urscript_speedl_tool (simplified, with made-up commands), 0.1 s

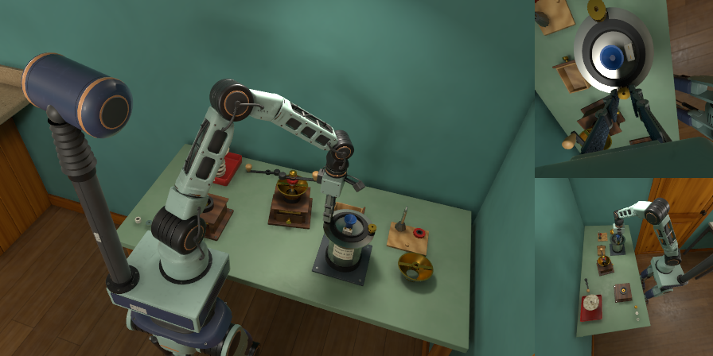R 206 1058 971, -1 100 0, -36 0 -93, 24. Base. Camera 1274, 0 68 73, 100 -1 0

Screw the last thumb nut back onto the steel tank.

speedl(in_tool([0.000, 0.000, 0.000, -0.05, 0.00, 2.08]), a=5)
rq_move(223)
set_base([0.000, 0.000, 0.00])
